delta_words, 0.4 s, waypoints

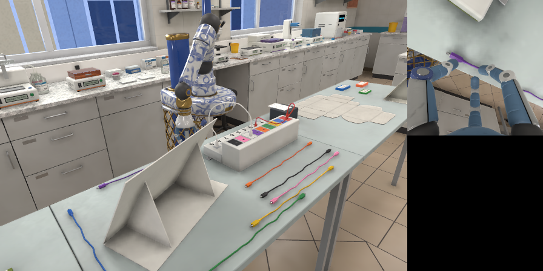R -104 553 1098, -1 100 -1, -75 -2 -66, 34, tips 0 -44 146, 14 8 147, -14 8 147. Base. Camera 593, -2 42 91, 100 4 0

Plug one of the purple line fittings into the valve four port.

R right 17 away 13 ccw 2 close 1t500501499i500500500m500500500 B500500500
